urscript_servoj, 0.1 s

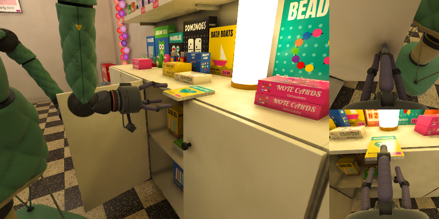R joints 51 -16 95 92 -6 -90 -43, 347 -472 324, 70 -71 -10, -58 -64 50, 66. L joints 12 77 14 71 -147 -73 54, 397 -20 155, -55 -79 -27, -79 38 48, 27. Torso joints 29. Camera -205 -653 490, 89 29 -34, 30 -95 -4
servoj([0.8987, -0.2719, 1.6531, 1.6004, -0.1094, -1.5653, -0.7540]) # right
rq_move(91) # right
servoj([0.2139, 1.3470, 0.2480, 1.2367, -2.5631, -1.2702, 0.9419]) # left
rq_move(188) # left
set_torso([0.029])

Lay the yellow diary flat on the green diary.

servoj([0.9035, -0.1121, 1.5979, 1.4985, -0.1341, -1.6538, -0.7523]) # right
rq_move(90) # right
servoj([0.2132, 1.3410, 0.2514, 1.2451, -2.5710, -1.2606, 0.9475]) # left
rq_move(255) # left
set_torso([0.026])
